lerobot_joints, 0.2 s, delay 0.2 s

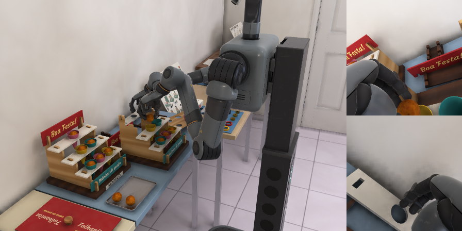R joints 39 38 -52 73 30 -48 45, 695 -210 56, 0 1 -100, 100 4 0, 64, tips 17 7 124, 27 86 125, 6 87 125, -13 40 67. L joints 5 8 -41 126 -25 -107 55, 448 94 201, 0 0 -100, -92 -38 0, 28, tips 17 -24 123, 26 -69 125, 6 -69 124, -13 -42 59. Torso joints 742. Base. Camera -256 1287 837, 40 -81 -42, -90 -44 -1
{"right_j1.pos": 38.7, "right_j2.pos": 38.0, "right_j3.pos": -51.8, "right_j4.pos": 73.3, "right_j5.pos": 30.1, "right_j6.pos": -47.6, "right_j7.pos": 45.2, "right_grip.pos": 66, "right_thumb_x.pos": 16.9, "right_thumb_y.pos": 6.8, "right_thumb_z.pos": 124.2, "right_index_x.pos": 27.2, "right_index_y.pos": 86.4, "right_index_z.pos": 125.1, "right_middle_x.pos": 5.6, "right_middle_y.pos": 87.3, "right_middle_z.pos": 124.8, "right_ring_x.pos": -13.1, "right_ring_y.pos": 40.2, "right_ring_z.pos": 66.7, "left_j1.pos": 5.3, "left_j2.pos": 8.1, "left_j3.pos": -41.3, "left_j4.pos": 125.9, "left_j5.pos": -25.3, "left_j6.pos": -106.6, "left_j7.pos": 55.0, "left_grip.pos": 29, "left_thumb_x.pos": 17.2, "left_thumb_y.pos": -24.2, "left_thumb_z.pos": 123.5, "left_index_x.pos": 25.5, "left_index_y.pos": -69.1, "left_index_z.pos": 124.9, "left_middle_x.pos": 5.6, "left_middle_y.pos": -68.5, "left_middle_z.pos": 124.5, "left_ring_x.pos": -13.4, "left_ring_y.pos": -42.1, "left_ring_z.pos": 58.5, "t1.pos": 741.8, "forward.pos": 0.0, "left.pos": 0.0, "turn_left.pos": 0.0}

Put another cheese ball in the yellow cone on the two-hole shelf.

{"right_j1.pos": 38.8, "right_j2.pos": 37.9, "right_j3.pos": -51.8, "right_j4.pos": 73.2, "right_j5.pos": 30.1, "right_j6.pos": -47.5, "right_j7.pos": 45.2, "right_grip.pos": 66, "right_thumb_x.pos": 17.0, "right_thumb_y.pos": 6.6, "right_thumb_z.pos": 124.2, "right_index_x.pos": 26.8, "right_index_y.pos": 86.6, "right_index_z.pos": 125.1, "right_middle_x.pos": 5.6, "right_middle_y.pos": 87.4, "right_middle_z.pos": 124.8, "right_ring_x.pos": -13.1, "right_ring_y.pos": 40.2, "right_ring_z.pos": 66.8, "left_j1.pos": 2.7, "left_j2.pos": 12.2, "left_j3.pos": -43.6, "left_j4.pos": 125.1, "left_j5.pos": -25.1, "left_j6.pos": -101.6, "left_j7.pos": 59.1, "left_grip.pos": 14, "left_thumb_x.pos": 18.1, "left_thumb_y.pos": -31.3, "left_thumb_z.pos": 122.3, "left_index_x.pos": 25.6, "left_index_y.pos": -64.9, "left_index_z.pos": 124.2, "left_middle_x.pos": 5.6, "left_middle_y.pos": -65.8, "left_middle_z.pos": 124.3, "left_ring_x.pos": -13.3, "left_ring_y.pos": -42.1, "left_ring_z.pos": 58.4, "t1.pos": 741.8, "forward.pos": 0.0, "left.pos": 0.0, "turn_left.pos": 0.0}
